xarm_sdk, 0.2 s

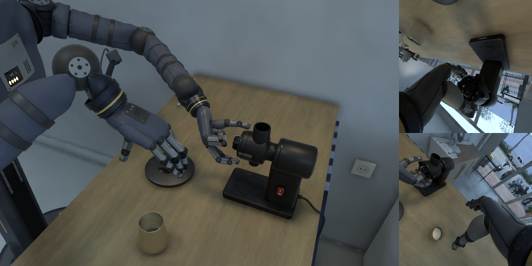R 569 -253 286, 0 0 -100, 100 0 0, 96, tips 15 -12 123, 21 106 124, 4 106 125, -13 107 122, -28 104 102. L 734 -26 169, 97 -24 -3, 20 72 66, 82, tips 15 2 125, 24 -95 126, 7 -95 125, -10 -43 56, -22 -41 51. Base. Camera 730 -697 717, -12 78 -61, 99 16 1
right.set_servo_cartesian([568.8, -252.8, 286.4, -180.0, 0.0, 90.0])
right.set_gripper_position(850)
right.move_thumb(14.9, -12.1, 123.1)
right.move_index(21.1, 105.7, 124.2)
right.move_middle(4.0, 106.3, 125.3)
right.move_ring(-12.5, 106.7, 121.6)
right.move_little(-28.1, 104.4, 102.2)
left.set_servo_cartesian([733.5, -25.7, 168.6, 92.3, 48.4, 77.6])
left.set_gripper_position(726)
left.move_thumb(15.2, 1.9, 124.6)
left.move_index(24.2, -95.4, 125.9)
left.move_middle(6.8, -94.9, 125.4)
left.move_ring(-9.8, -42.6, 55.8)
left.move_little(-22.0, -41.4, 50.8)
base.move(0.0, 0.0, 0.0)

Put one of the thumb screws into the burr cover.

right.set_servo_cartesian([568.4, -252.6, 286.6, -180.0, 0.0, 90.0])
left.set_servo_cartesian([711.8, -19.7, 169.4, 92.3, 48.5, 77.6])
left.set_gripper_position(850)
left.move_thumb(15.3, 9.5, 123.5)
left.move_index(24.2, -101.4, 125.9)
left.move_middle(6.8, -102.4, 125.3)
left.move_ring(-9.8, -41.7, 59.8)
left.move_little(-22.1, -40.4, 54.8)
base.move(0.2, 0.0, 0.0)
